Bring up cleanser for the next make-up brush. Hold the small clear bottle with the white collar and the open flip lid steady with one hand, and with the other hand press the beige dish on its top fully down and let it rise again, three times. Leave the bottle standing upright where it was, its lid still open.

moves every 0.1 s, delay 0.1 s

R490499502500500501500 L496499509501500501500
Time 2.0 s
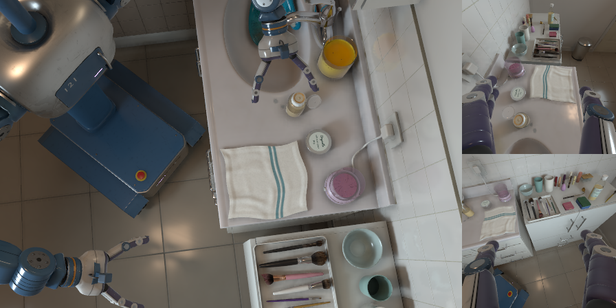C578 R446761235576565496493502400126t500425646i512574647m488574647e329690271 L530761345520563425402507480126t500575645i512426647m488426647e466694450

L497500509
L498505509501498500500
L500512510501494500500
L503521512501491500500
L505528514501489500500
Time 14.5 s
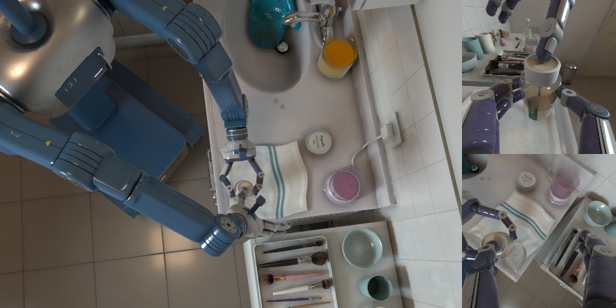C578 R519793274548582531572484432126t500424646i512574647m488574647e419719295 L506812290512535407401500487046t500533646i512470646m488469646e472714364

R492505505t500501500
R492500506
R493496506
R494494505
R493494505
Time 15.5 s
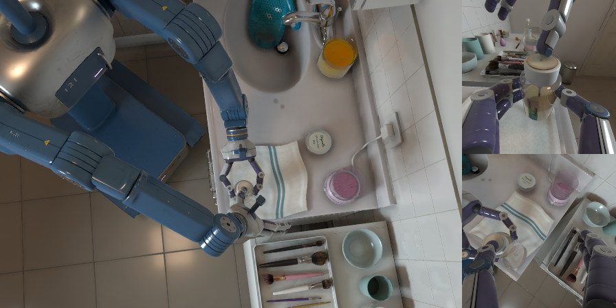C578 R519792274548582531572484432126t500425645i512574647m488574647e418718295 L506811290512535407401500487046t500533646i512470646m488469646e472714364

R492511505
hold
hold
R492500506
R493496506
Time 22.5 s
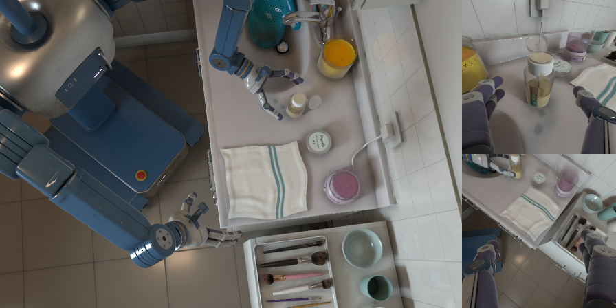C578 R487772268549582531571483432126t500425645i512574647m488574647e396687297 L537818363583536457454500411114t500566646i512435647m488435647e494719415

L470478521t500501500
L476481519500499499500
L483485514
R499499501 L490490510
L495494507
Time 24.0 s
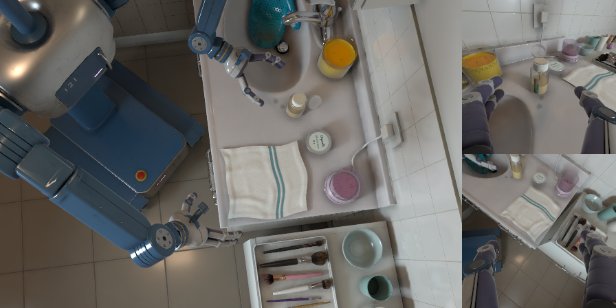C578 R487772268549582530571483432126t500425645i512574647m488574647e396687297 L525809370583535458455500411115t500567645i512435646m488435646e490722439

hold
hold
hold
hold
hold
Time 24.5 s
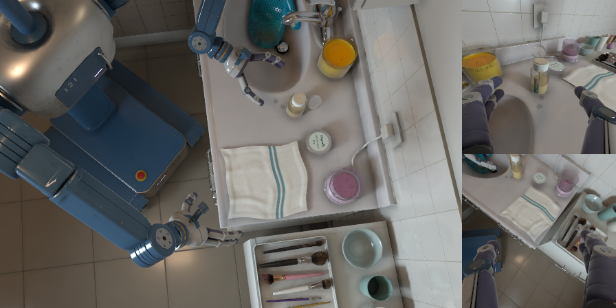C578 R487772268549582530571483432126t500425645i512574647m488574647e396687297 L525809370583535458455500411115t500567645i512435646m488435646e490722440

hold
hold
hold
hold
hold
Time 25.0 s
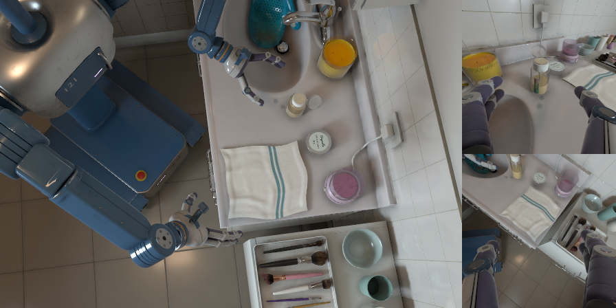C578 R487772268549582530571483432126t500425645i512574647m488574647e396687297 L525809370583535458455500411115t500567645i512435646m488435646e490722440

hold
hold
hold
hold
hold
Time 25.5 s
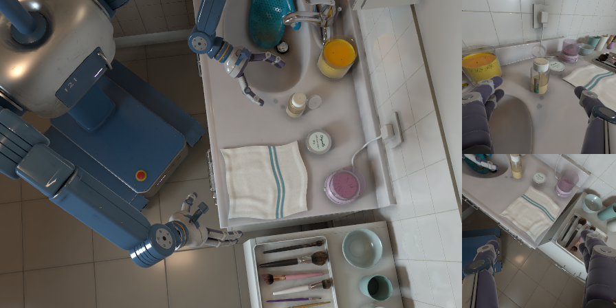C578 R487772268549582530571483432126t500425645i512574647m488574647e396687297 L525809370583535458455500411115t500567645i512435646m488435646e490722440

done
